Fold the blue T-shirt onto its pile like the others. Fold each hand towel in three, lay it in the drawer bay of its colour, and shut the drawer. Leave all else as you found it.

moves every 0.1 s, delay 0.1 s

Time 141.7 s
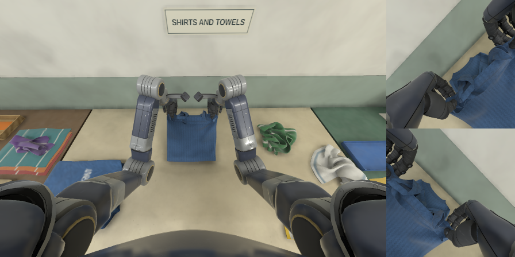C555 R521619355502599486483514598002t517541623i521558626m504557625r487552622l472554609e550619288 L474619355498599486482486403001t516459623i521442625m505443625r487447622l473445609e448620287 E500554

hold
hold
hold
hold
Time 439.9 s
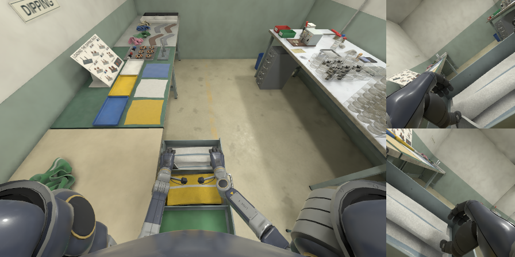C555 R526688330497587550494450587048t515515624i521578625m504578625r487578622l472580609e570628223 L467688329502586550497550414047t515484624i521422625m504422625r488422622l473420609e464624213 E500554

R501477482499500500500 L501476480498500500500
R500474483498500500500 L501475483498500500500
R499473483497500500500 L500474485497500500500
R499473484497499500500 L499473485497500501500
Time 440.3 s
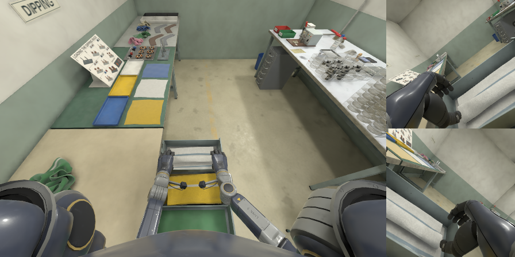C555 R527677322497588547495453588048t515515624i521578625m504578625r487578622l472580609e575623216 L468677322502588548497548412047t515484624i521422625m504422625r488422622l473420609e461618203 E500554

R500473485496500499500 L499473484496500501500
R499474484495500499500 L500474483495500500500
R499474484494500500500e514491497 L501474484494500500500
R500475484494500500500e514492499 L501474484494500500500
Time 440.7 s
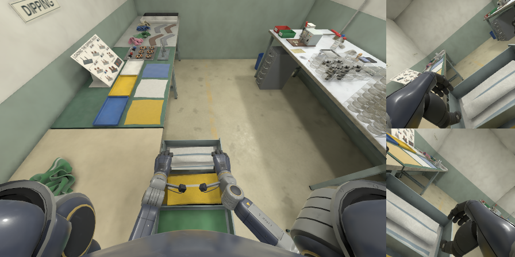C555 R527666315498591541494459591048t515515624i521578625m504578625r487578622l472580609e580619212 L468665314502591542497542409047t515484624i521422625m504422625r488422622l473420609e455613195 E500554

R500475485494500499500 L501475484494500500500e494489488
R500474485494500499500 L499475484494500500500
R500475484494500499500 L499474484494500500500
R500477484494500500500 L499475484494500500500
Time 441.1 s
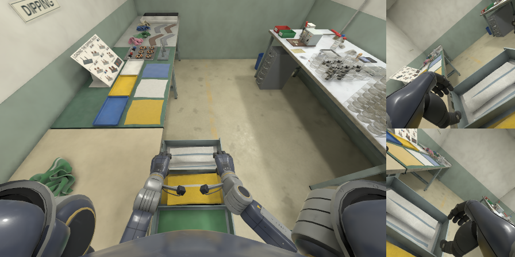C555 R527654308498595533494467594048t515515624i521578625m504578625r487578622l472580609e585615211 L468654307502594533497533406047t515484624i521422625m504422625r488422622l473420609e451608190 E500554

R500481487495500500500 L499480487495500501500
R501486491496500499500 L500487491496500501500
R500492495 L500494496
L500498499
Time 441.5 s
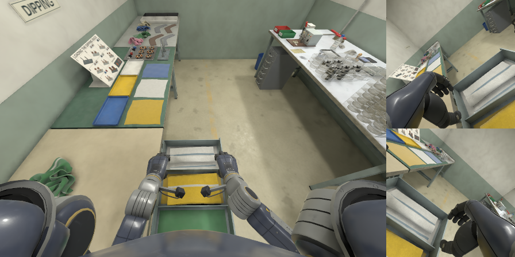C555 R527647303499597526493474596048t515515624i521578625m504578625r487578622l472580609e586614210 L468646302501596526497527404047t515484624i521422625m504422625r488422622l473420609e450605187 E500554

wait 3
R500500500
R500500501
L500501501
hold
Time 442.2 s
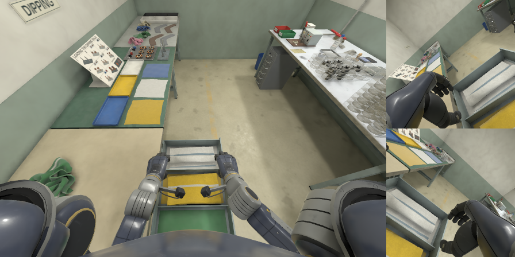C555 R527647303499597526493474596048t515515624i521578625m504578625r487578622l472580609e586614210 L468646301501596526497526404047t515484624i521422625m504422625r488422622l473420609e450604186 E500554

hold
hold
R500501507497500500500t500495500i500505500m500505500r500505500l500505500 L499501507497500500500t500505500i500495500m500495500r500495500l500495500
R499503515494500500500 L500503515494500500500
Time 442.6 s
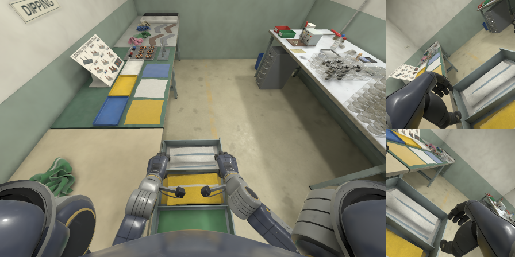C555 R527647303499597525493475597048t515515624i521578625m504578625r487578622l472580609e586614211 L468647302501597526497526403047t515484624i521422625m504422625r488422622l473419610e450605187 E500554

R497506523490501500500 L500506523490499499500m500496500
R497508529488501499500 L499510528487499500500
R496510530486501499500 L500512530486500500500
R496512529486501500500 L500513529486500500500
